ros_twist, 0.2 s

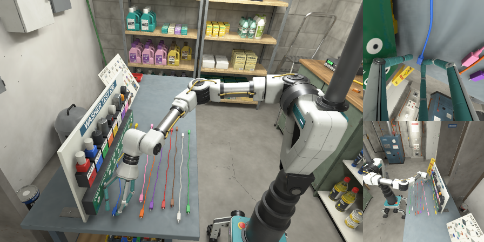R 670 212 13, 13 51 -85, -99 8 -10, 21, tips 0 -40 199, 5 1 198, -6 2 199. Base. Camera 395 642 783, 10 -81 -57, -99 -16 6

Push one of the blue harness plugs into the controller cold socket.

twist: {linear: {x: -0.013, y: 0.002, z: 0.045}, angular: {x: 0.00, y: 0.00, z: 0.00}}
gripper: {position: 0.018}
thumb: {thumb_x: 0.000, thumb_y: 0.000, thumb_z: 0.000}
index: {index_x: 0.000, index_y: 0.000, index_z: 0.000}
middle: {middle_x: 0.000, middle_y: 0.000, middle_z: 0.000}
cmd_vel: {linear: {x: 0.000, y: 0.000}, angular: {z: 0.00}}
